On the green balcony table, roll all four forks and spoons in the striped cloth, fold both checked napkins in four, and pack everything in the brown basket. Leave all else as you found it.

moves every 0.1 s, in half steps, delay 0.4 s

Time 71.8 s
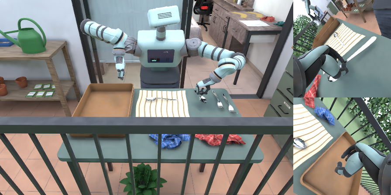C536 R469621467500599513496513401007t515525591i515554592m506536562e415574538 L574646459500600500600500505000t515470590i516457592m505462554e639620514

L482488506500480500500
L481492507500478500500
L478496506501474502500
L476498507499470503500
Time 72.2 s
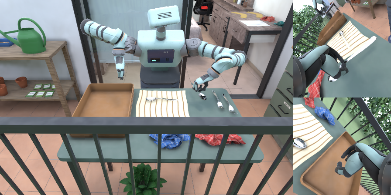C536 R469621467501599513496513401007t515525591i515554592m506536562e415574538 L570642460500600500598500521000t515470590i516457592m505462554e640618515

L472496507499470503500
L467496507501472502500
L466498508501472502500
L464496509501470502500
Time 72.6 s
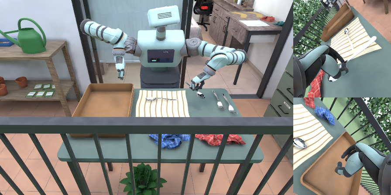C536 R469621467501599513496513401007t515525591i515554592m506536562e415574538 L566641461500600501592500539000t515470590i516457592m505462554e640616515

L463496508501470502500
L461496509501472502500
L461498509501472502500
L461498509501470502500
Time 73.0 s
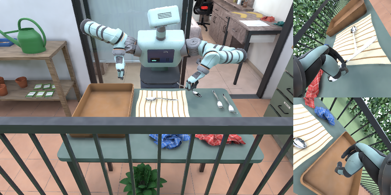C536 R469621467501599513496513401007t515525591i515554592m506536562e415574538 L558642462498600501581501558000t515470590i516457592m505462554e638614513

L461496509501470502500
L461496509501470502500
L463498508501470502500
L465498507501472502500
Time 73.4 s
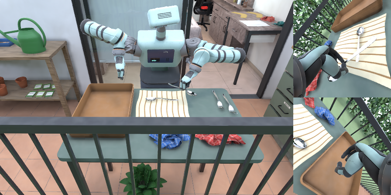C536 R469621467500599513496513401007t515525591i515554592m506536562e415574538 L550642463497600502566501575000t515470590i516457592m505462554e633611508

L466498508501472502500
L468498509501470502500
L470498508501470502500
L473498506501470502500
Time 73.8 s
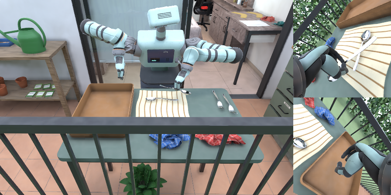C536 R469621467501599513496513401007t515525591i515554592m506536562e415574538 L541642465496600502547500588000t515470590i516457592m505462554e625608503

L478498506501470502500
L481498507501472502500
L484500505500472500500
L489504504500478500500
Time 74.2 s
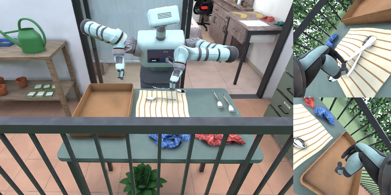C536 R469621467501599513496513401007t515525591i515554592m506536562e415574538 L534642466494600502526500597000t515470590i516457592m505462554e616604499

L490508503499488503500
L493514504499492503500
L494520506501492502500
L495524503501492502500
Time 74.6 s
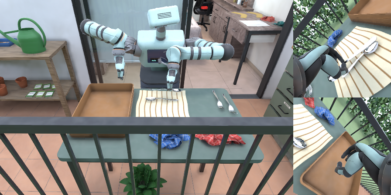C536 R469621467501599513496513401007t515525591i515554592m506536562e415574538 L530643466494600501504499600000t515470590i516457592m505462554e608599497

L497524502498492501500
L499512503498494501500
hold
hold
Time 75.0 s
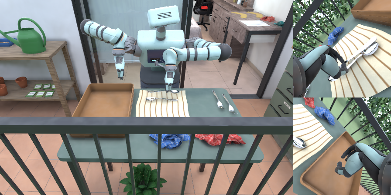C536 R469621467501599513496513401007t515525591i515554592m506536562e415574538 L528646467492600500498499600000t515470590i516457592m505462554e606600496

hold
hold
hold
hold
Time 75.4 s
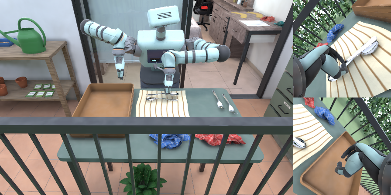C536 R468621467501599513496513401007t515525591i515554592m506536562e415574538 L528650467491600500494500600000t515470590i516457592m505462554e605602495

hold
L504506502
L504514502
L501516502
L501514502
L501508502
L501502502t500497498i500502499
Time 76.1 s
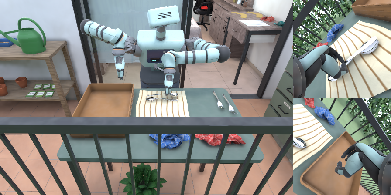C536 R468621467501599513496513401007t515525591i515554592m506536562e415574538 L528652467492600500494500600000t515470590i516457592m505462554e605603495

L502500503t500499500i500501500
Lt500501500i500499500
Lt500502500
L501496502t500502500i500498500
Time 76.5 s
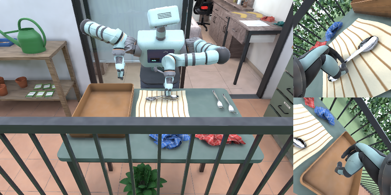C536 R468621467501599513496513401007t515525591i515554592m506536562e415574538 L528655467492600500494500600000t515470590i516457592m505462554e605605495

Lt500503500i499496500
Li499494500m500500502
Lt500501500m500501504
Li499496500
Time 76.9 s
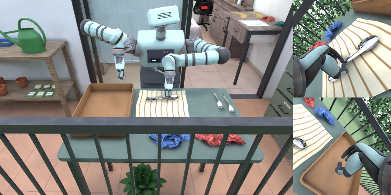C536 R468621467501599513496513401007t515525591i515554592m506536562e415574538 L528655467492600500494500600000t515471590i516456592m505462554e605605495

Lt500503500i499495500m500501504
Lm500500504
Lm500500504
hold
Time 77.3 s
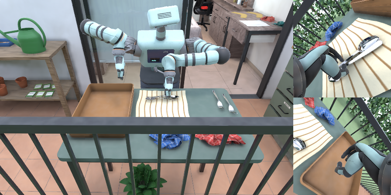C536 R468621467501599513496513401007t515525591i515554592m506536562e415574538 L528655467492600500494500600004t514473590i515450592m505463557e605605495

Li500499500
hold
hold
L501484502
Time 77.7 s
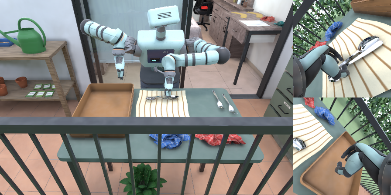C536 R468621467501599513496513401007t515525591i515554592m506536562e415574538 L528655467492600500494500600009t514476590i515446592m505464562e605605495

L499472503
L499468503
L501470502
L501472502
L502476503500502500500
L507480500499514498500
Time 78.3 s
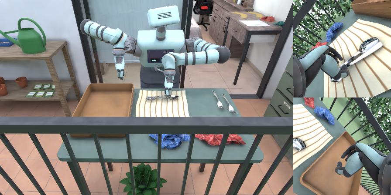C536 R469621467501599513496513401007t515525591i515554592m506536562e415574538 L528651467491600500494500600009t514476590i515445592m505463562e605602495

L512482500498528497500
L523482500498532497500
L531482498499532498500
L540484498499534498500
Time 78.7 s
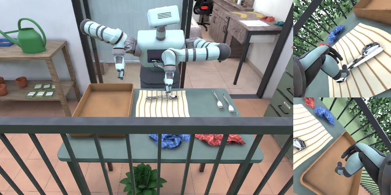C536 R468621467501599513496513401007t515525591i515554592m506536562e415574538 L528646467492600500496500600009t514476590i515445592m505463562e606600496

L546484496498534497500
L553486495500532496500
L556488498501532497500
L559488498499532498500
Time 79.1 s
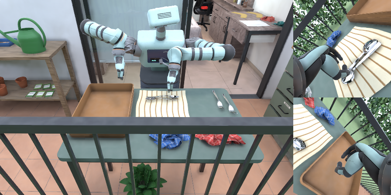C536 R469621467501599513496513401007t515525591i515554592m506536562e415574538 L533643466494600501520501598009t514476590i515445592m505463562e617604500

L560488496498532497500
L560490496498534497500
L558492497498534497500
L555494496500532496500
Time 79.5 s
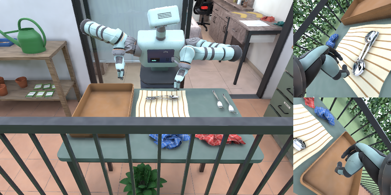C536 R469621467501599513496513401007t515525591i515554592m506536562e415574538 L545640465496600501544501590009t514476590i515445592m505463562e630607507

L552496498500532496500
L550496499499532498500
L547496498499530498500
L546498499499528498500
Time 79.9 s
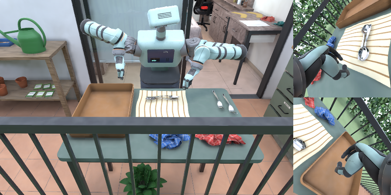C536 R469621467501599513496513401007t515525591i515554592m506536562e415574538 L559639464499600500566501575009t514476590i515445592m505463562e640609516

L546500499500528500500
L546500499500530500500
L546502499499530498500
L546502499499528498500
